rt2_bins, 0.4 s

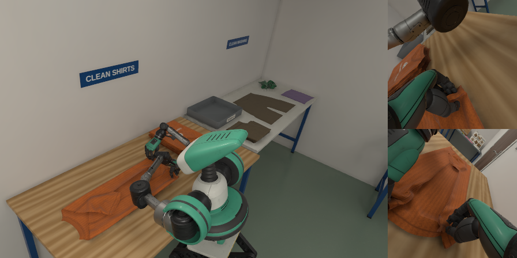R 582 -320 842, 1 2 -100, 20 98 2, 0, tips 16 37 124, 23 52 126, 3 52 126, -12 47 122, -28 49 109. L 395 -288 818, 0 0 -100, 18 98 -1, 20, tips 15 -29 125, 21 -62 126, 4 -65 126, -12 -64 122, -27 -65 109. Base. Camera -219 902 1964, 35 -79 -51, -88 -46 11

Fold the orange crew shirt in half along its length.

0 128 128 128 128 128 128 255 128 128 128 128 128 128 128 128 128 128 128 128 128 128 128 128 133 128 128 128 128 255 127 123 127 128 134 127 128 133 127 128 133 128 128 133 128 128 128 128
